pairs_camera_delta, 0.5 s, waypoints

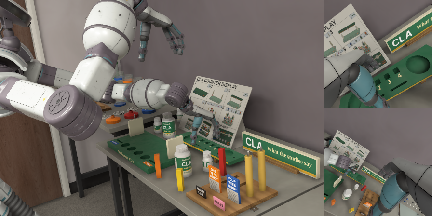R -7 -188 1359, 11 95 29, 85 -24 47, 119, tips 21 -14 152, 30 130 154, 6 130 155. L 195 133 1797, 10 95 28, -86 23 -46, 106, tips 21 6 154, 34 -121 155, 9 -121 154. Base. Camera 744, -10 -95 -29

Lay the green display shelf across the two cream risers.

R: position x=-1 y=+0 z=+0 rotation rx=+0.1 ry=+0.0 rz=+0.0 thumb thumb_x=+0 thumb_y=+0 thumb_z=+0 | L: position x=+9 y=+11 z=-3 rotation rx=+0.2 ry=-1.1 rz=-1.1 grip=-1 middle middle_x=+0 middle_y=+0 middle_z=+0 | base forward=+0 left=+0 turn_left=+0.0
